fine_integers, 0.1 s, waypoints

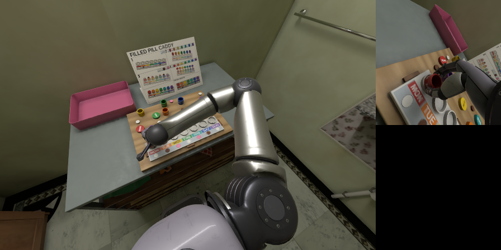R 431 3 67, 0 0 -100, 96 29 0, 32, tips 13 16 105, 20 60 106, 5 60 105, -8 36 47. Base. Head -26 55. Camera 116 -33 591, 51 -25 -82, -44 -90 0
43081,331,6709,-18712,-25222,-14,3201,1292,1565,10461,2006,6015,10556,517,6037,10545,-836,3649,4661,0,0,0,-4555,9601

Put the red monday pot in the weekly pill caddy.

43079,307,6658,-18710,-25220,-3,4948,1291,570,10455,2000,7336,10543,518,7251,10537,-836,3549,5061,57,-9,4,-4446,9488
